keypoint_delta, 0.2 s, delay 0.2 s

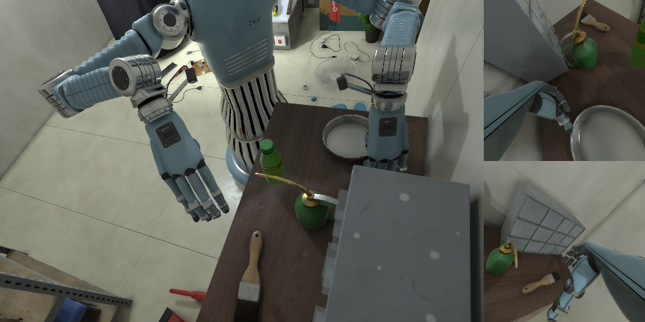R -187 497 270, 0 100 0, 43 0 -90, 108, tips 16 23 126, 25 155 127, 7 155 127, -11 156 122, -28 156 103. L 175 667 396, 4 88 48, 7 -48 87, 30, tips 16 -66 127, 25 -112 127, 6 -112 127, -11 -113 122, -28 -116 106. Camera 1540, -19 83 52, 97 23 0

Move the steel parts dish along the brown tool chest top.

R501499500 L495531515499505492501496509t500495500i500505500m500505500r500505500l500505500
